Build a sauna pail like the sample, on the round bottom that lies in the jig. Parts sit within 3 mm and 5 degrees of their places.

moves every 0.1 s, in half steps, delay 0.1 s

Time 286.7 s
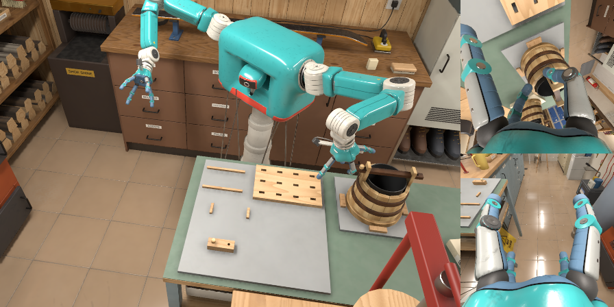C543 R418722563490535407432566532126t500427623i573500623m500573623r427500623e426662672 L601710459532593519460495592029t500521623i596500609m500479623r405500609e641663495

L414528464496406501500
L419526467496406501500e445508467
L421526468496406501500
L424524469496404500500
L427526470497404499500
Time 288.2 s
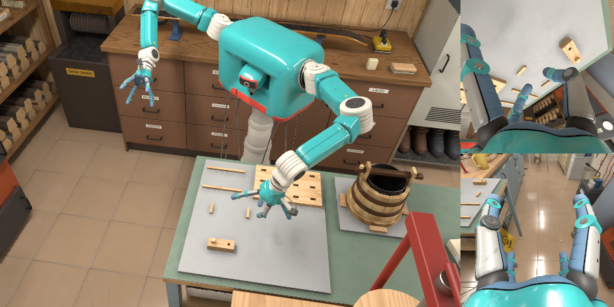C543 R418722563490534407432566532126t500427623i573500623m500573623r427500623e426662672 L533734432469595501495499400029t500521623i596500609m500479623r404500609e605671477

L398530464502406499500
L398532462502412499500
L413530467500430500500
L431524475500448500500
L451524482500464500500
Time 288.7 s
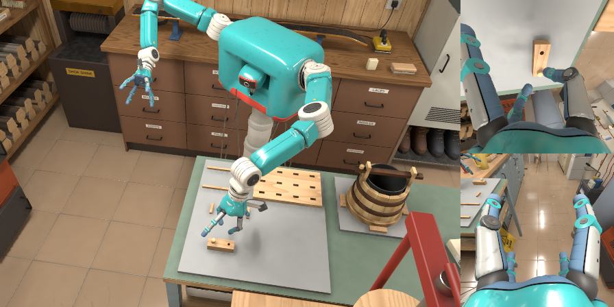C543 R417722563490535407432566532126t500427623i573500623m500573623r427500623e426662672 L507743421478596480569500427029t500521623i596500609m500479623r404500609e574677477

L470528490500478500500
L490524495500488500500
L499512498
hold
hold
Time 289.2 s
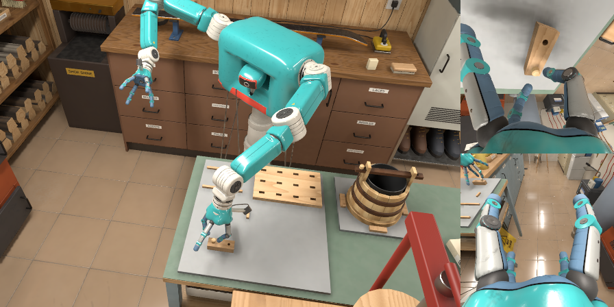C543 R418722563490534407432566532126t500427623i573500623m500573623r427500623e426662672 L499750418483596476582500442029t500521623i596500609m500479623r404500609e558687483

hold
hold
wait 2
L500508500
L499520498t500497500m500503500
L500524500t500497499i499500501m500506498
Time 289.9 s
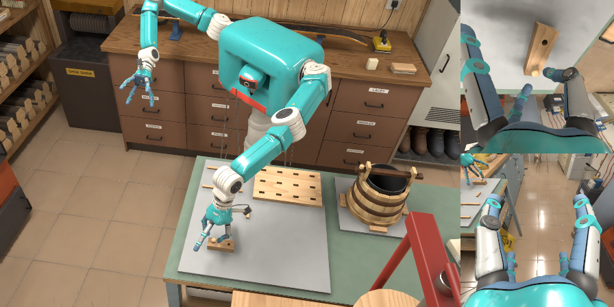C543 R418722563490534407432566532126t500427623i573500623m500573623r427500623e426662672 L499750418483596476582500442029t500521623i596500609m500479623r404500609e557688483

L503518501t500498500i500500499m500503500
L503508501t500496499i499500501m500506498r500500501
Lt500491496i496500503m500513494r503500502
Lt500499500i501500500m500501500r500500501
Lt500500502m500499502r499500499
